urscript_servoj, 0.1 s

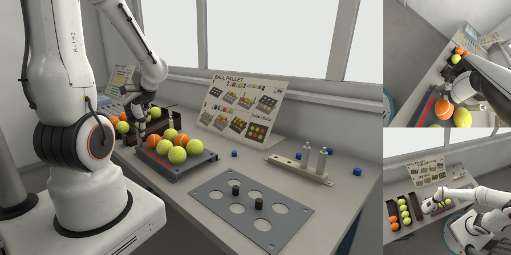R joints -24 0 134 43 46 -114, 383 278 97, 0 -1 -100, 11 99 -1, 14, tips 22 41 176, 22 91 178, 10 63 92, -14 60 82, -31 58 74. Torso joints 474. Base. Camera -85 -450 436, 69 63 -37, 66 -75 -4
servoj([-0.4127, -0.0015, 2.3448, 0.7469, 0.7978, -1.9819])
rq_move(229)
set_thumb([0.022, 0.041, 0.176])
set_index([0.022, 0.091, 0.178])
set_middle([0.010, 0.063, 0.092])
set_ring([-0.014, 0.060, 0.082])
set_little([-0.031, 0.058, 0.074])
set_torso([0.474])
set_base([0.000, 0.000, 0.0000])

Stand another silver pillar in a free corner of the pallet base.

rq_move(227)
set_index([0.022, 0.093, 0.178])
set_middle([0.009, 0.062, 0.102])
set_ring([-0.014, 0.058, 0.092])
set_little([-0.030, 0.056, 0.081])
set_base([0.000, 0.000, 0.0002])
